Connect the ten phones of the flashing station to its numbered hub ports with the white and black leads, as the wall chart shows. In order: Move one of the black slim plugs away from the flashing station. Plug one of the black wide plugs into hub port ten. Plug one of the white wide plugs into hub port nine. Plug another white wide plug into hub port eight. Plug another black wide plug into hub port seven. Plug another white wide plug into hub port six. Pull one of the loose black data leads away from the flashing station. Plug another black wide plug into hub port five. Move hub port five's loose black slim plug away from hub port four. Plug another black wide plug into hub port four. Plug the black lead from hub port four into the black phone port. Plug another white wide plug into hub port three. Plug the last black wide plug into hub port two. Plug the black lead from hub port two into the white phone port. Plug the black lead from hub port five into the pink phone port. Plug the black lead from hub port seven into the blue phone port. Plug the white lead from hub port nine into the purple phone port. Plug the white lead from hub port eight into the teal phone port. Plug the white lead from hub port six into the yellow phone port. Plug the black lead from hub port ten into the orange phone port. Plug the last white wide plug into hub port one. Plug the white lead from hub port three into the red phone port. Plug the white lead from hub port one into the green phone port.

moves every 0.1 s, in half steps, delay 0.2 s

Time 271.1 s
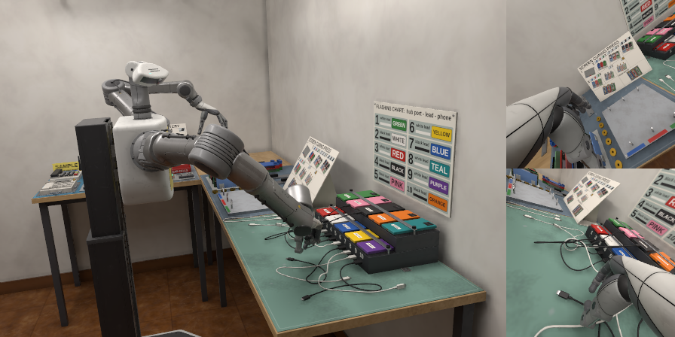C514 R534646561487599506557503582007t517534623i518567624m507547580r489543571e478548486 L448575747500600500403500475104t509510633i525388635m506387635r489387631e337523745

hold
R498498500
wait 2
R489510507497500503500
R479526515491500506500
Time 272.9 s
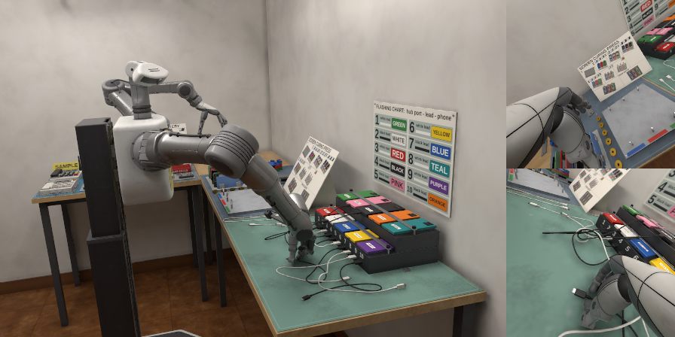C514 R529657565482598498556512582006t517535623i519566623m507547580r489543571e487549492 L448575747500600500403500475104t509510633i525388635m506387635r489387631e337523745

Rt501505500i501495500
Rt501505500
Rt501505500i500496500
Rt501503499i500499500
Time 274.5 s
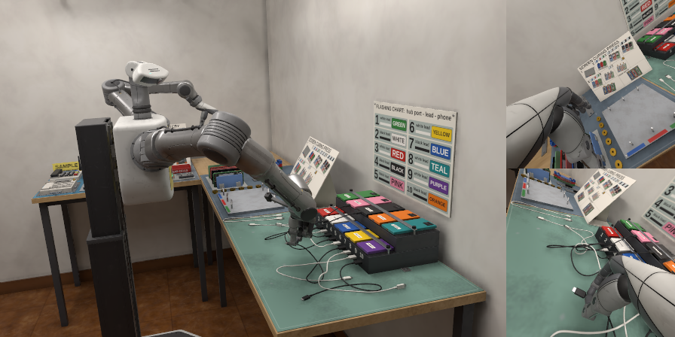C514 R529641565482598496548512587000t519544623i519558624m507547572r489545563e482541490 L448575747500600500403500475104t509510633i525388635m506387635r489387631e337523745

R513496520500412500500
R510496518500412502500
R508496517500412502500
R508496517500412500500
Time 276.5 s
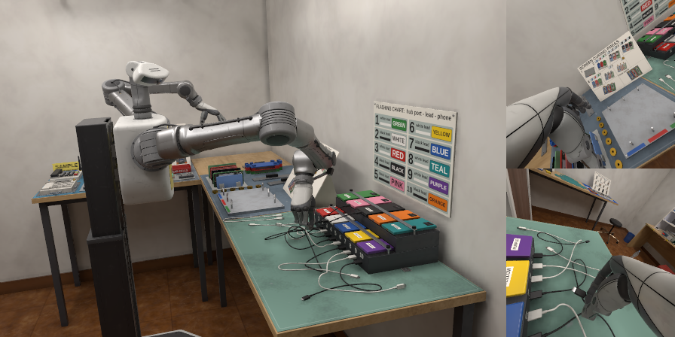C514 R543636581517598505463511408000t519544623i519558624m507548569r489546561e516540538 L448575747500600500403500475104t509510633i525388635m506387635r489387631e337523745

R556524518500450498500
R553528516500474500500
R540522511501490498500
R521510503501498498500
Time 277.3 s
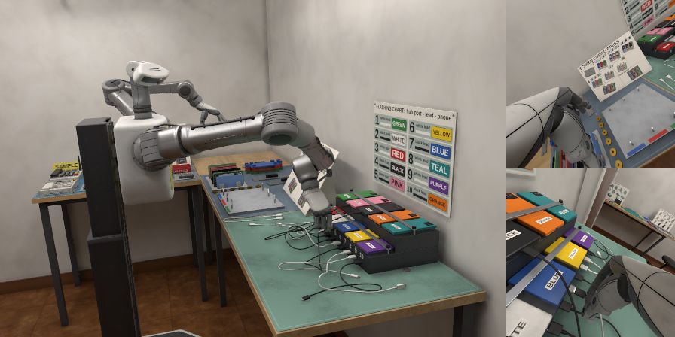C514 R557641587511599513518511402000t519544623i519558624m507548569r489546561e517541542 L448575747500600500403500475104t509510633i525388635m506387635r489387631e337523745

Rm500499503r500499503
Rr500498503
Rm500499502r500499502
hold
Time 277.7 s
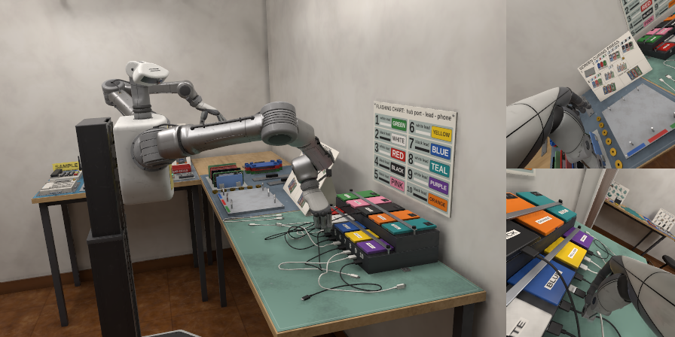C514 R556641587512598513518511402000t519544623i520558624m507548569r489547561e517541542 L448575747500600500403500475104t509510633i525388635m506387635r489387631e337523745

hold
R499500496
hold
hold
hold
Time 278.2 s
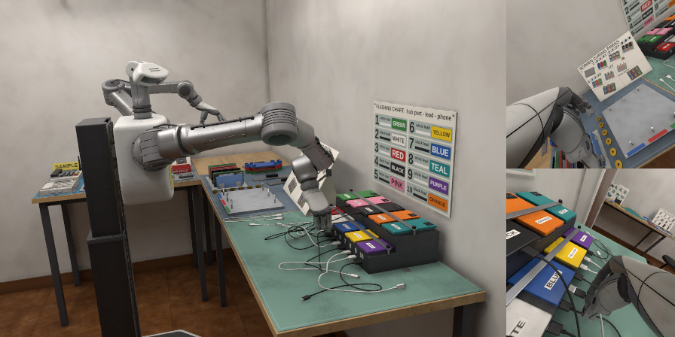C514 R556641587512598513518511402000t519544623i520558624m507547571r489545563e517541542 L448575747500600500403500475104t509510633i525388635m506387635r489387631e337523745

R501498496511500502500
R505500495522502505500
R506500492527502508500i501495498m500500501r500500501
R506500492526500506500
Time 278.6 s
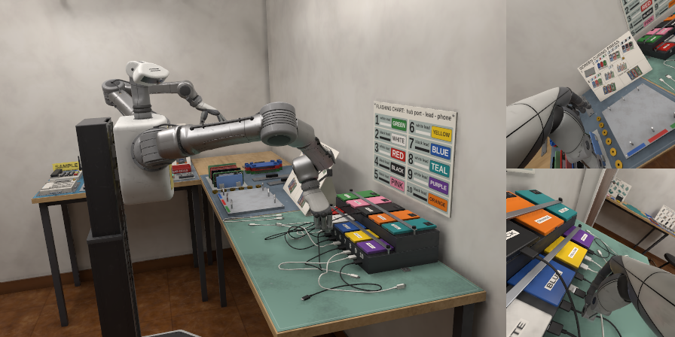C514 R557642587511598516518514403000t519544623i520558624m507547571r489545563e517541540 L448575748500600500403500475104t509510633i525388635m506387635r489387631e337523745

R505500497517500504500t501506497m500501500r500500499
R506498501t501507497i501494497m500501499
R506498501t501507497m500501498r500501498
R506498501t501507497m500500498r500501498
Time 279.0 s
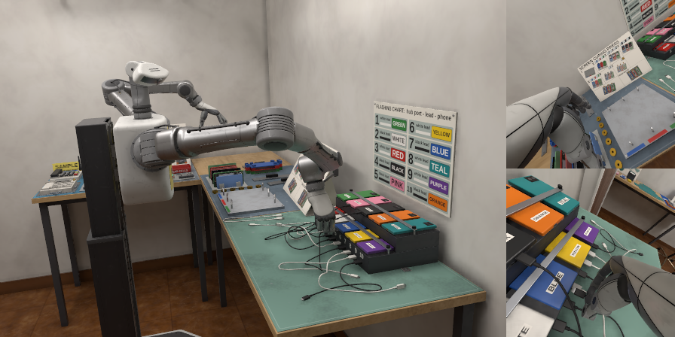C514 R558642587507594532516531406000t519544623i520558624m507548571r489545563e514543531 L448575747500600500403500475104t509510633i525388635m506387635r489387631e337523745

R506500501t501507497
R508500500t501508497i501493497m500500498
Rt501509496i501492496r500500499
Rt501510496i501491496
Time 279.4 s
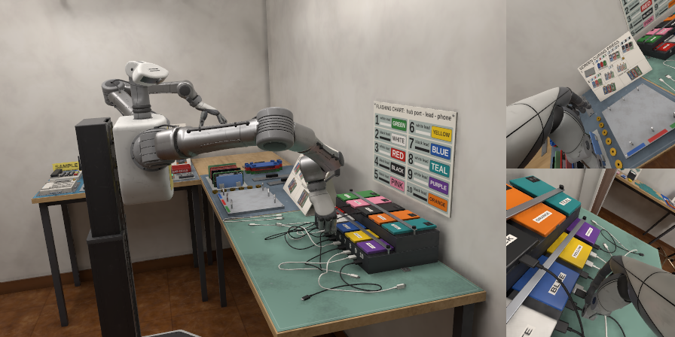C514 R559642587506595532516531406000t519544623i520558624m507548570r489546561e514544532 L448575747500600500403500475104t509510633i525388635m506387635r489387631e337523745

Rt501510496
Rt501510496
Rt501510495
hold
hold
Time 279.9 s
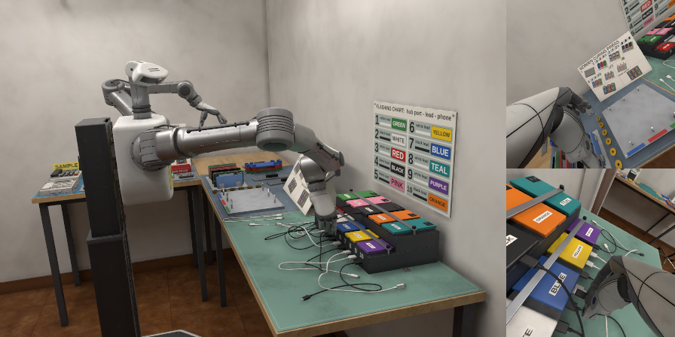C514 R559642587506594532516531406000t518544623i519557624m507548568r489546560e514544532 L448575747500600500403500475104t509510633i525388635m506387635r489387631e337523745

R498498499
R491498498
R489498496
R488498495t501508497i501494497
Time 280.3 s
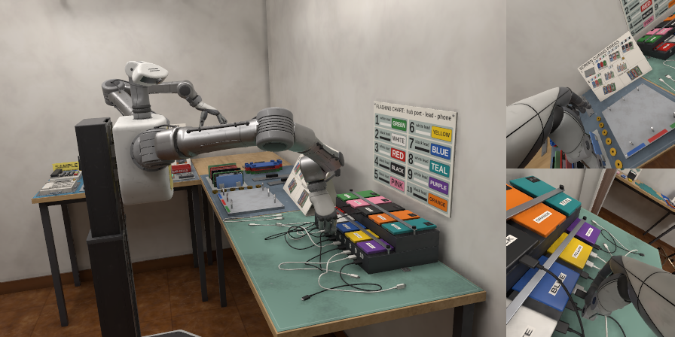C514 R559642587507594532516531406000t518544623i519557624m507548568r489546560e514544532 L448575747500600500403500475104t509510633i525388635m506387635r489387631e337523745

R491498496t501506498i501496498m500500501r500500501
Rm500500502r500499502
Rm500500503
Ri501495498r500499502
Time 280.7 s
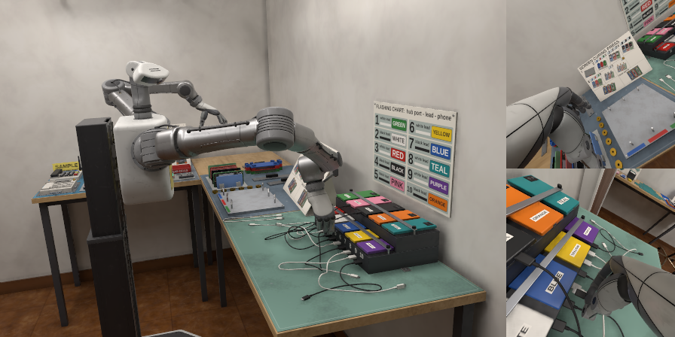C514 R558642587507594532516531406000t518544623i519557624m507548568r489546560e514543531 L448575747500600500403500475104t509510633i525388635m506387635r489387631e337523745

hold
hold
R498496500495498489500
R501496504491498480500t501506497m500499501r500500501
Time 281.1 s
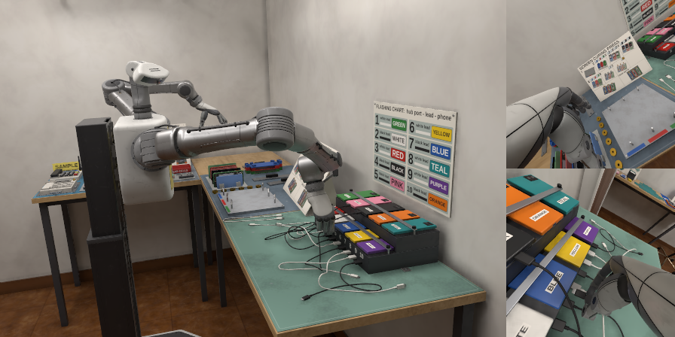C514 R558642587507594532516531406000t518544624i520558624m507548571r489545563e514543531 L448575747500600500403500475104t509510633i525388635m506387635r489387631e337523745

R503496503494498485500t501507497
R505498503t501507497i501494497
R506498501t501507497m499500500r500500499e502494510
R506498501t501507497m499501499e502496510
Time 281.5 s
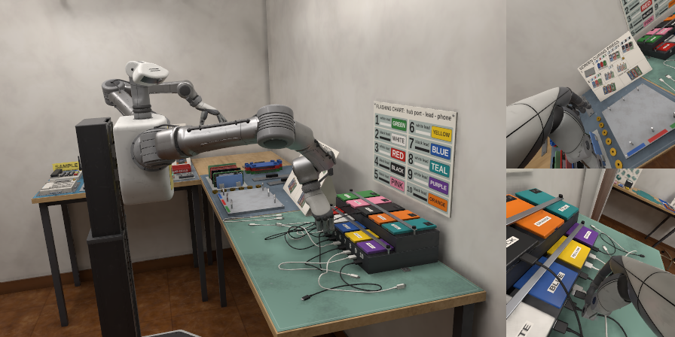C514 R558641587515595529520525405000t518544624i520558625m507547572r489545564e514542533 L448575747500600500403500475104t509510633i525388635m506387635r489387631e337523745

R506498501t501507497m500501499
Rt501508497i500493497
R508500500t501509496i501492496m500500498r500501499
Rt501510496r500501498
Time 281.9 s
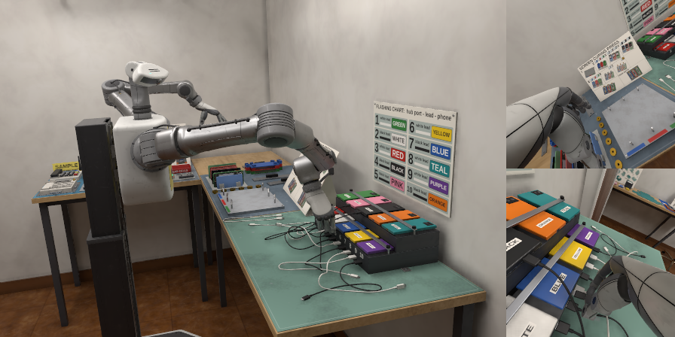C514 R559641588515595529520525405000t518544624i520558625m507548571r489545563e514541534 L448575747500600500403500475104t509510633i525388635m506387635r489387631e337523745

Ri502491495m500500498
Rt501511495r500501498
Rt501511495m500501499
Rt501511495
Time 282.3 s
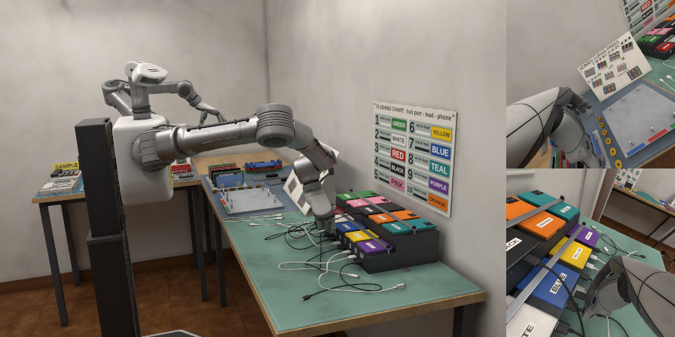C514 R559641588515595528520525405000t518544624i520557625m507548569r489546561e515541534 L448575747500600500403500475104t509510633i525388635m506387635r489387631e337523745

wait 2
R501498498
R495498497
R493500497
R489498496t501510496i501492496
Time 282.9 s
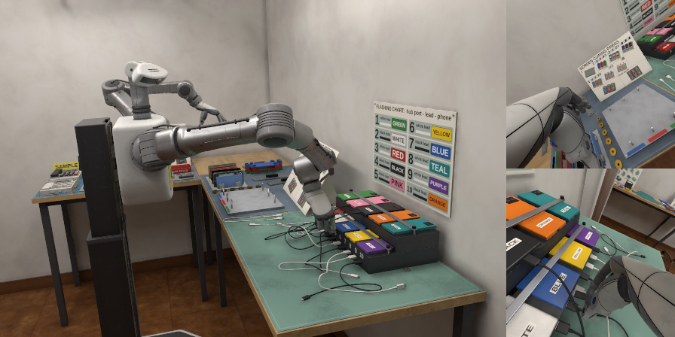C514 R559641588515595529520525405000t518544624i520557625m507549568r489547560e514541534 L448575747500600500403500475104t509510633i525388635m506387635r489387631e337523745

Rt501508497i500494497
Rt501507497i500495497m500499502r500499502
Rm500499503r500499503
Rt501507497r500499503
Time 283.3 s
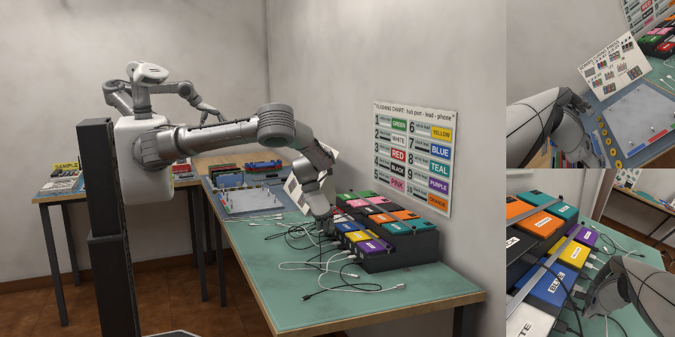C514 R558641587515595529520525405000t518544624i520557625m507549568r489547560e514541533 L448575747500600500403500475104t509510633i525388635m506387635r489387631e337523745

Rt501507497m500500502
hold
hold
R497500497507502496500
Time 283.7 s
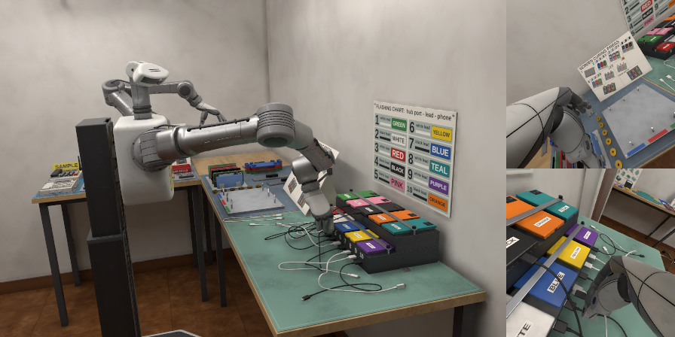C514 R558641587515595529520525405000t518544624i519558624m507548571r489546563e514541533 L448575747500600500403500475104t509510633i525388635m506387635r489387631e337523745

R495500495515502492500
R494500491522502491500
R494500491525502492500
R494500493523504493500t501507497i501494497m500500501
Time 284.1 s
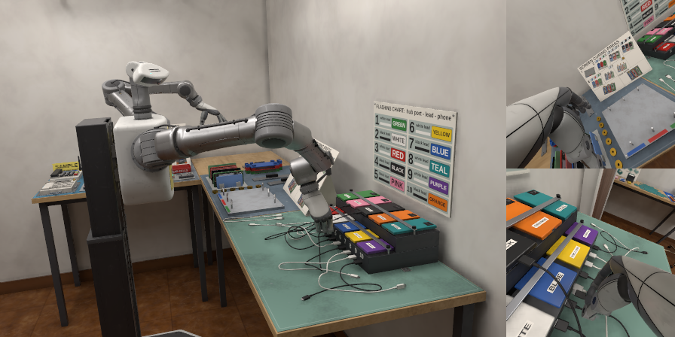C514 R558642587518593533520530407000t518544624i519558624m507548571r489546563e513541530 L448575747500600500403500475104t509510633i525388635m506387635r489387631e337523745

R495500495519504493500t500507497
R497500497511502495500t500507497r500499501
Rt500507497
hold
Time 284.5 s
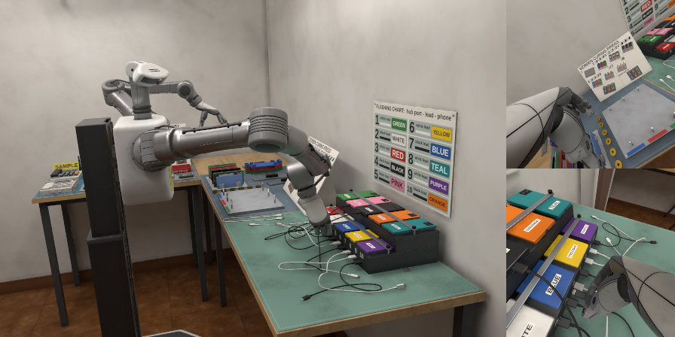C514 R557642587524584548520544413000t518544624i519558624m507548572r489546563e509542521 L448575747500600500403500475104t509510633i525388635m506387635r489387631e337523745

R498498499
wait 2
R504498499505498503500
R508496498505496505500
R508498498505498503500
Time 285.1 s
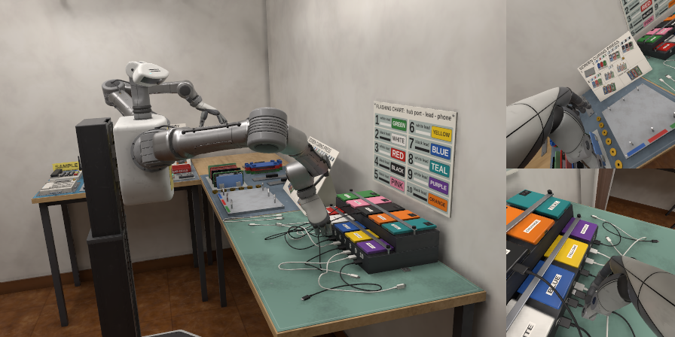C514 R557642587525584549520545413000t518544624i519558624m507548572r489545564e509542520 L448575747500600500403500475104t509510633i525388635m506387635r489387631e337523745

R504498501t500507497i501495498
R504498501t500507497
R506498501t500507497
R506500501500500500500t500507497
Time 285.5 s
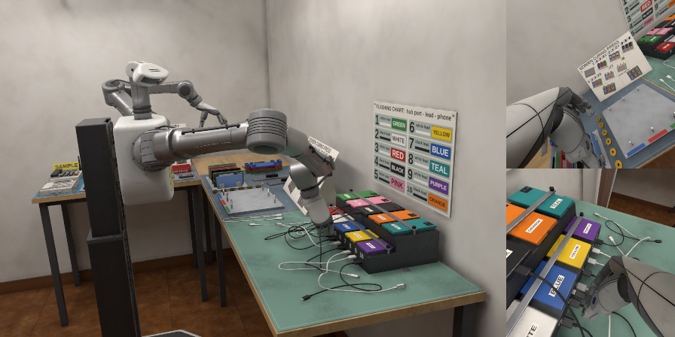C514 R559641587522583552520548415000t518544624i519558624m507548572r489545564e508543519 L448575747500600500403500475104t509510633i525388635m506387635r489387631e337523745

R506500501t500508497i501494497
Rt500508496i501493496m500500499r500501499
Rt500509496i501492496m500500498r500501498
Rt500510496m500501497r500501497
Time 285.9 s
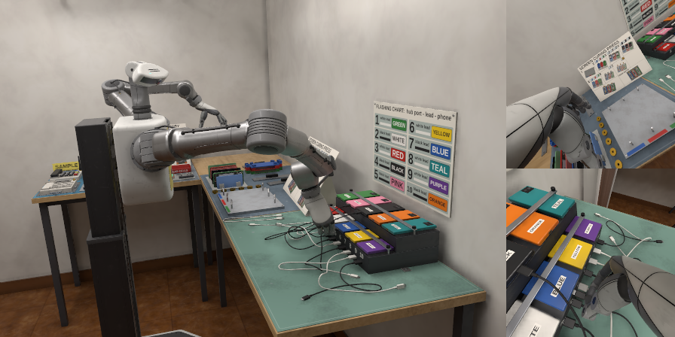C514 R559641587522583551520548415000t518544624i519558624m507548572r489545564e508543520 L448575747500600500403500475104t509510633i525388635m506387635r489387631e337523745

Rt500511495i502491495
Rt500512495m500501498r500501498
Rt500512495
Rt500512495
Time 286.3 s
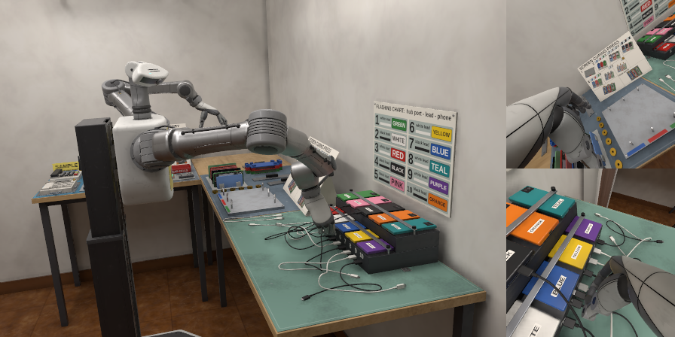C514 R559641587522583552520548415000t518543624i519557624m507548569r489546562e508543520 L448575747500600500403500475104t509510633i525388635m506387635r489387631e337523745

Rt500512495
R504498501t500511495
R511498502t500511495
R517498504t500512495
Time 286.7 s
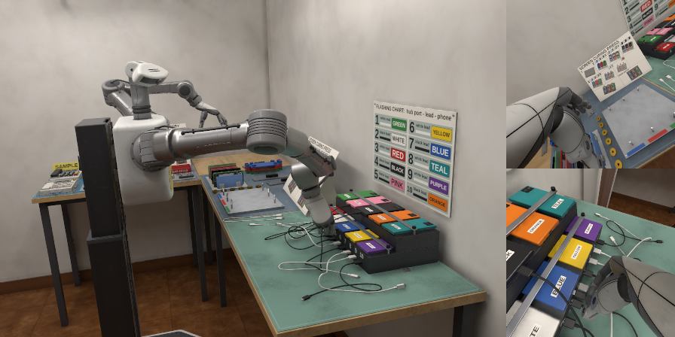C514 R560641587522583552520548415000t518544624i520558624m507549568r489547561e509543520 L448575747500600500403500475104t509510633i525388635m506387635r489387631e337523745

R521498503t500512495
R524498505
hold
hold
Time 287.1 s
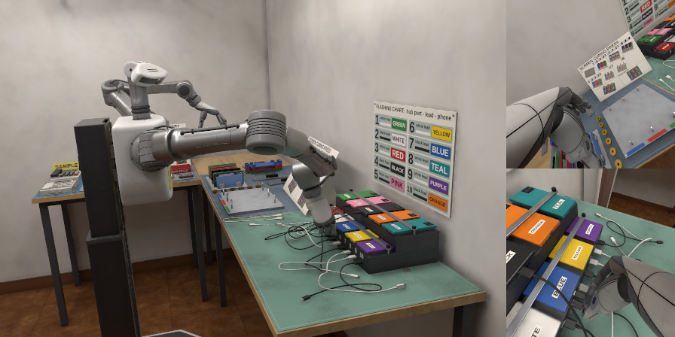C514 R561641587522583551520548415000t518544623i520558624m507549568r489547561e509544520 L447575747500600500403500475104t509510633i525388635m506387635r489387631e337523745

R509498502
R504498501
R500500500
R496500499
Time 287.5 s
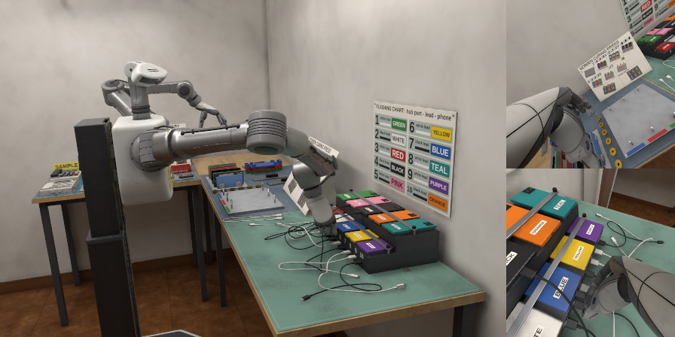C514 R561641588522583551520548414000t518544623i520558624m507549568r489547561e509544521 L448575747500600500403500475104t509510633i525388635m506387635r489387631e337523745

R496498499
hold
Rt501509497i501492497
Rt501506497i501494497m500499501r500500501
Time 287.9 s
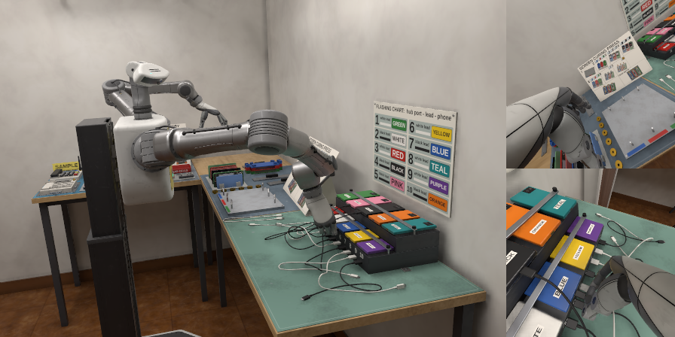C514 R561641588522583552520548415000t518544624i520558624m507549568r489547561e509544520 L448575747500600500403500475104t509510633i525388635m506387635r489387631e337523745

Rm500499502r500499502
Rt501507497m500499503
Rt501506498i500495498m500500501
Rt500502499i500498499m500500499r500500499
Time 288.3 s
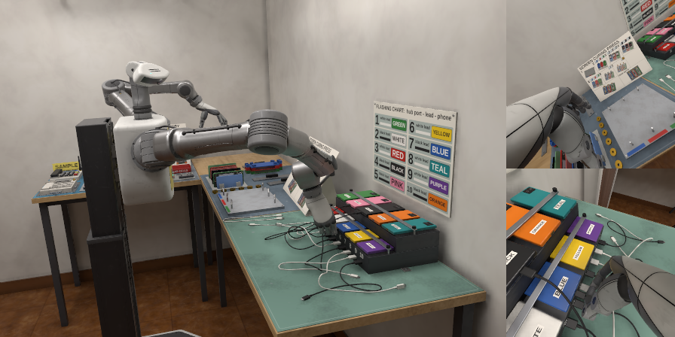C514 R561641588522583552520548415000t518544624i520558624m507548569r489546561e509543520 L448575747500600500403500475104t509510633i525388635m506387635r489387631e337523745

Rt500499500i500501500r500501499
hold
Rt500499500i500502500
Rt499497500i499503500m500500504r500499503
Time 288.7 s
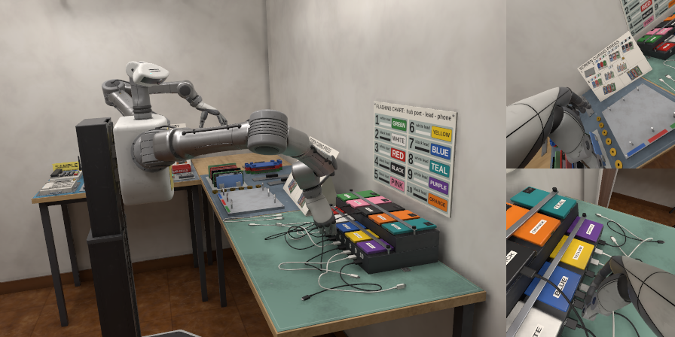C514 R560641588522583552520548415000t518543624i520558624m507548569r489546561e509543520 L448575747500600500403500475104t509510633i525388635m506387635r489387631e337523745

Rt499494499i499506500m500500506r500499505
Rt499492498i499508499m500499508r500499506
Rt499493499i499507499r500499505
Ri499504499m500499504r500498505
